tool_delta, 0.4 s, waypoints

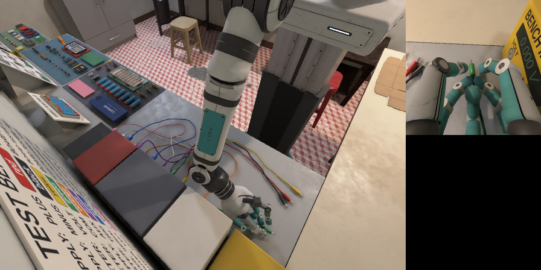R 153 632 125, 66 59 -47, -73 66 -20, 23, tips 0 -29 147, 27 -9 146, 5 7 146, 12 -17 93, -8 -3 146. Base. Camera 669, -2 80 60, 100 3 0

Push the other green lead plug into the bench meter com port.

R496496499496507506499t500500500i500500500m498499499r500500500l503501498
